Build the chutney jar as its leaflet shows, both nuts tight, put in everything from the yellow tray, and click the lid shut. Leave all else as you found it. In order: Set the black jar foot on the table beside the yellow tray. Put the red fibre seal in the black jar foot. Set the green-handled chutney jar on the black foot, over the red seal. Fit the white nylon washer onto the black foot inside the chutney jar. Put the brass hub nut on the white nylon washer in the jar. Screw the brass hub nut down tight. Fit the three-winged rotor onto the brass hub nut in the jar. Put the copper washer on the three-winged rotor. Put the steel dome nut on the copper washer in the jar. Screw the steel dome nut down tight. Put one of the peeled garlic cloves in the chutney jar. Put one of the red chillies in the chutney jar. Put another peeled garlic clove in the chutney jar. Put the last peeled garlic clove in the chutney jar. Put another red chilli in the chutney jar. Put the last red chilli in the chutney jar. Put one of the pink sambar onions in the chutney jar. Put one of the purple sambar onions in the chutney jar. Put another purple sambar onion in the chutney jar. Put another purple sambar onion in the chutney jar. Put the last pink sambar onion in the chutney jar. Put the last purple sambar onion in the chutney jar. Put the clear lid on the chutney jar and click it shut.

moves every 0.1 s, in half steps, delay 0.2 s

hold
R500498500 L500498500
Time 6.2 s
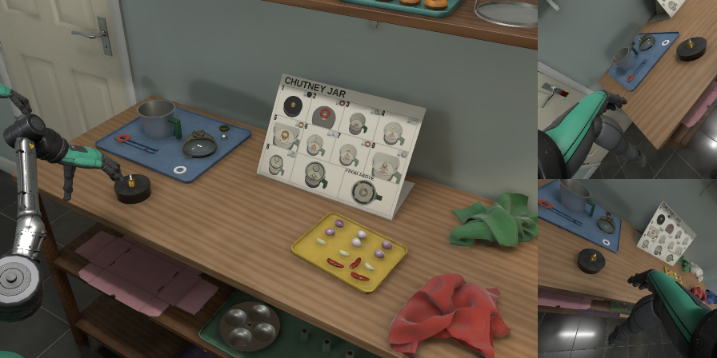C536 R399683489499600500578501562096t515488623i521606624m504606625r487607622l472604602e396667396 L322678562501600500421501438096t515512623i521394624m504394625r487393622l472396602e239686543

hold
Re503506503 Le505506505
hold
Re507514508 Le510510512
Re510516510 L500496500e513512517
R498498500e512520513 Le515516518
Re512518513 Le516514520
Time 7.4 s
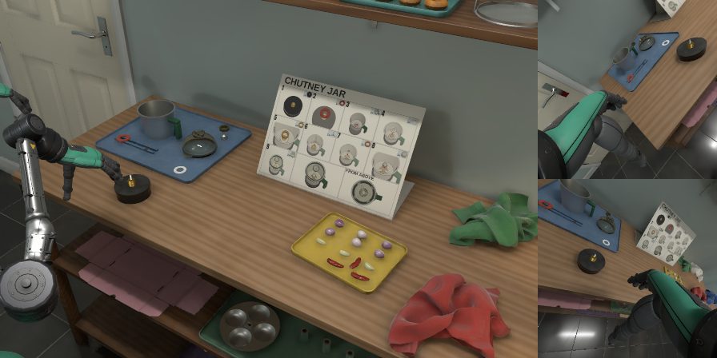C536 R399683489500600500578500562096t515488623i521606624m504606625r487607622l472604602e400674401 L322677562501600500421501438096t515512623i521394624m504394625r487393622l472396602e245691550

Re519528527 Le515508534
Re518530529 Le507500534
Re518526529 Le501494535
Re522518523 Le499492533
R498498498e526504514 L500498502e499492531
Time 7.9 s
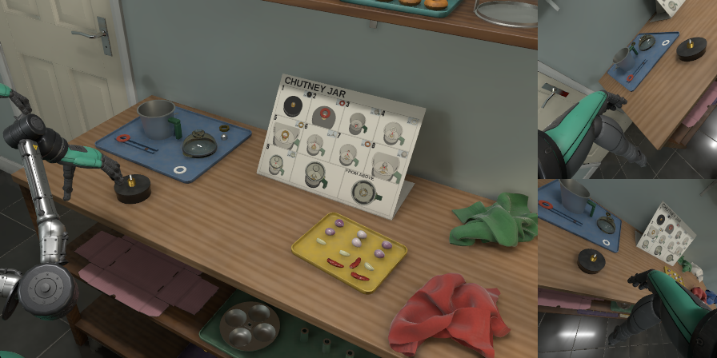C536 R399683490500600500578500562096t515488623i521606624m504606625r487607622l472604602e405684409 L322677562501600501421501438096t515512623i521394624m504394625r487393622l472396602e249694560

Re527494508 Le500494527
Re523492505 Le503496525
Re521492505 Le504496521
Re520494504 Le504498519
Re516496503 Le502498517
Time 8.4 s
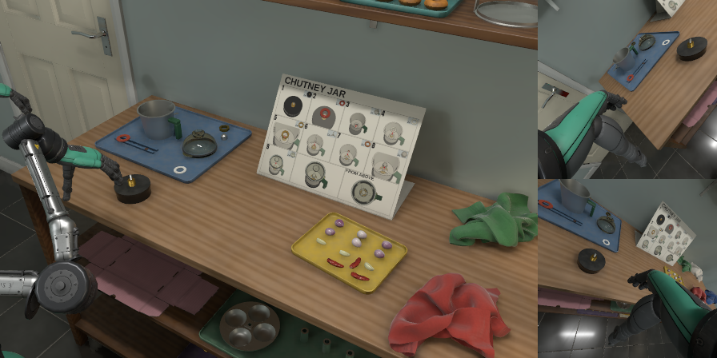C536 R399683489500600499578500562096t515488623i521606624m504606625r487607622l472604602e411684411 L322677562501600501421501438096t515512623i521394624m504394625r487393622l472396602e249692566

Re514496503 Le503498513
R498498500e512496503 L500500500e502498511
R498500500e510500502 Le502500509
Re507502504 Le503500507
R500500500e506500501 Le501500504
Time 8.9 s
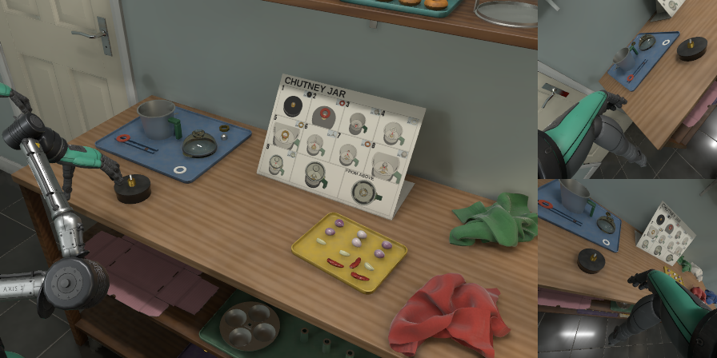C536 R399683489500600499579501562096t515488623i521606624m504606625r487607622l472604602e415682413 L322677562501600501421501438096t515512623i521394624m504394625r487393622l472396602e250692571

R500502500e504502501 L500500500e500502502
Re504502501 L500502500e500502502
L500502500500498500500
R500504500e504506501 Le502504502
hold
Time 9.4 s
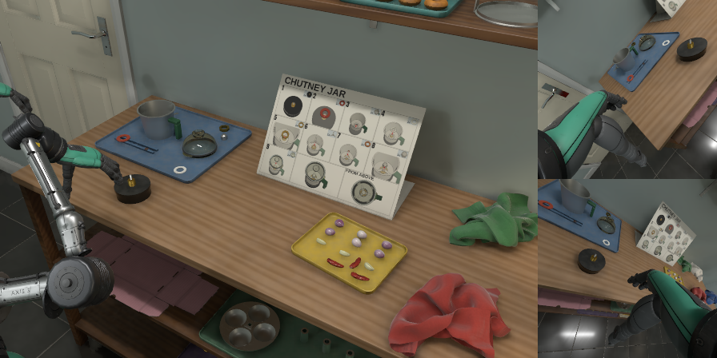C536 R399683489500600499579501562096t515488623i521606624m504606625r487607622l472604602e416683413 L322678562501600501421501438096t515512623i521394624m504394625r487393622l472396602e251693572

R500504500e502506500 Le500502502
R500500500 L500500500
hold
hold
hold
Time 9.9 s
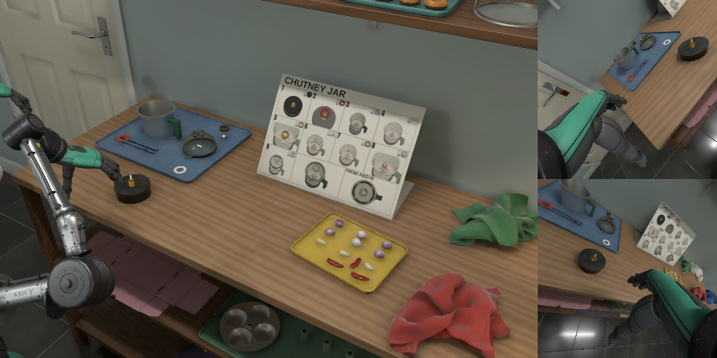C536 R399683489500600499579501562096t515488623i521606624m504606625r487607622l472604602e417683414 L322677562501600501422501438096t515512623i521394624m504394625r487393622l472396602e251692572

hold
Ri499500500m500493500r500499500
Ri497500500m500467494r500480501l501492504
Ri495500500m501445473r501448487l503463506
Ri495500500m502450457r502438457l507439486
Rm502474462r502460448l506448460
Rr502488462l504475456
